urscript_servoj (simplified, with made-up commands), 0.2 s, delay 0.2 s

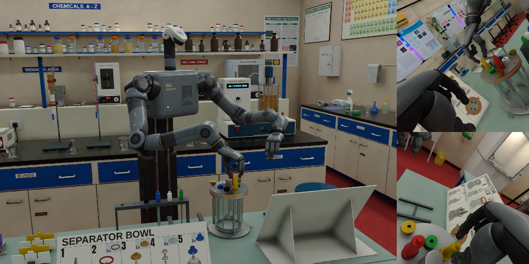R joints 25 20 -27 96 31 -67 0, 622 -81 263, 4 3 -100, 80 59 6, 11, tips 17 27 123, 25 65 125, 6 44 72, -13 41 63. L joints 16 42 -15 100 83 -57 -44, 590 185 281, 17 -30 -94, -47 81 -35, 19, tips 16 -22 123, 26 -71 125, 6 -44 74, -13 -41 66. Torso joints 829. Base. Camera 1611 -1080 730, -76 62 -20, 63 77 -2
right: servoj([0.4371, 0.3563, -0.4703, 1.6764, 0.5389, -1.1670, 0.0007])
right: rq_move(227)
right: set_thumb([0.017, 0.027, 0.123])
right: set_index([0.025, 0.065, 0.125])
right: set_middle([0.006, 0.044, 0.072])
right: set_ring([-0.013, 0.041, 0.063])
left: servoj([0.2796, 0.7324, -0.2546, 1.7476, 1.4459, -1.0025, -0.7755])
left: rq_move(205)
left: set_thumb([0.016, -0.022, 0.123])
left: set_index([0.026, -0.071, 0.125])
left: set_middle([0.006, -0.044, 0.074])
left: set_ring([-0.013, -0.041, 0.066])
set_torso([0.829])
set_base([0.000, 0.000, 0.0000])

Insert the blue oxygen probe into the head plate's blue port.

right: servoj([0.2233, 0.4306, -0.3277, 1.9178, 0.6307, -1.0947, -0.0271])
right: rq_move(209)
right: set_thumb([0.017, 0.023, 0.123])
right: set_index([0.025, 0.070, 0.125])
right: set_middle([0.006, 0.044, 0.074])
right: set_ring([-0.013, 0.040, 0.066])
left: servoj([0.2782, 0.7329, -0.2549, 1.7514, 1.4439, -1.0018, -0.7730])
left: set_thumb([0.017, -0.022, 0.123])
set_base([0.000, 0.000, 0.0001])
